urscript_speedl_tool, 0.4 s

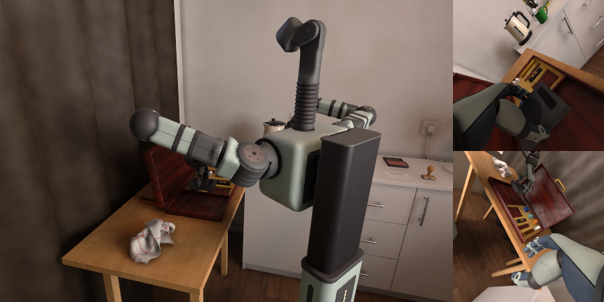R 271 472 1311, 0 100 -1, -100 0 -4, 40, tips 13 13 104, 20 66 105, 5 66 105, -8 34 55. L -96 529 1077, 1 100 -1, -24 0 -97, 65, tips 13 -2 105, 20 -79 106, 5 -79 105, -9 -35 47. Base. Camera 637, 0 34 94, 100 -1 0

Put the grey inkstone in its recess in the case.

speedl(in_tool([-0.001, -0.003, 0.001, 0.00, 0.00, 0.00]), a=5) # right
rq_move(128) # right
set_thumb([0.000, 0.000, 0.000]) # right
set_index([0.000, 0.000, 0.000]) # right
set_middle([0.000, 0.000, 0.000]) # right
set_ring([0.000, 0.000, 0.000]) # right
speedl(in_tool([0.079, -0.203, 0.028, -0.01, -0.01, 0.03]), a=5) # left
rq_move(98) # left
set_thumb([0.000, 0.000, 0.000]) # left
set_index([0.000, 0.000, 0.000]) # left
set_middle([0.000, 0.000, 0.000]) # left
set_ring([0.000, 0.000, 0.000]) # left
set_base([0.000, 0.000, 0.000])
